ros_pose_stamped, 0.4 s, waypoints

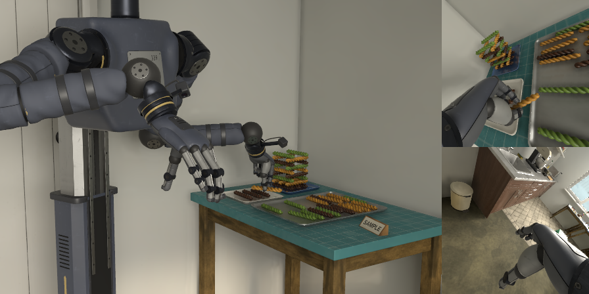R 490 -307 284, 0 0 -100, 100 0 0, 96, tips 15 -12 123, 21 106 124, 4 106 125, -13 107 122, -28 104 102. L 104 619 63, 1 -1 -100, 17 -99 1, 2, tips 15 -34 124, 16 -59 125, 7 -44 68, -10 -40 60, -21 -40 54. Base. Camera 1151 -1181 541, -56 81 -16, 82 57 0
right_pose: {position: {x: 0.4898, y: -0.3068, z: 0.2838}, orientation: {x: -0.707, y: -0.707, z: 0.000, w: 0.000}}
right_gripper: {position: 0.0960}
right_thumb: {thumb_x: 0.0149, thumb_y: -0.0120, thumb_z: 0.1231}
right_index: {index_x: 0.0211, index_y: 0.1057, index_z: 0.1242}
right_middle: {middle_x: 0.0039, middle_y: 0.1063, middle_z: 0.1253}
right_ring: {ring_x: -0.0126, ring_y: 0.1067, ring_z: 0.1216}
right_little: {little_x: -0.0282, little_y: 0.1044, little_z: 0.1022}
left_pose: {position: {x: 0.1041, y: 0.6191, z: 0.0626}, orientation: {x: 0.996, y: 0.086, z: 0.003, w: 0.004}}
left_gripper: {position: 0.0022}
left_thumb: {thumb_x: 0.0150, thumb_y: -0.0340, thumb_z: 0.1241}
left_index: {index_x: 0.0164, index_y: -0.0586, index_z: 0.1255}
left_middle: {middle_x: 0.0066, middle_y: -0.0438, middle_z: 0.0676}
left_ring: {ring_x: -0.0097, ring_y: -0.0402, ring_z: 0.0597}
left_little: {little_x: -0.0213, little_y: -0.0401, little_z: 0.0544}
base: {forward: 0.0000, left: 0.0000, turn_left: 0.000}

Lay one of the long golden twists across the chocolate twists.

right_pose: {position: {x: 0.4899, y: -0.3072, z: 0.2834}, orientation: {x: -0.707, y: -0.707, z: 0.000, w: 0.000}}
left_pose: {position: {x: 0.0399, y: 0.6544, z: 0.0687}, orientation: {x: 0.950, y: 0.313, z: 0.001, w: 0.002}}
left_gripper: {position: 0.0000}
left_thumb: {thumb_x: 0.0159, thumb_y: -0.0446, thumb_z: 0.1209}
left_index: {index_x: 0.0169, index_y: -0.0482, index_z: 0.1221}
left_middle: {middle_x: 0.0066, middle_y: -0.0439, middle_z: 0.0641}
left_ring: {ring_x: -0.0102, ring_y: -0.0417, ring_z: 0.0565}
left_little: {little_x: -0.0214, little_y: -0.0412, little_z: 0.0515}
base: {forward: 0.0000, left: 0.0000, turn_left: -0.001}
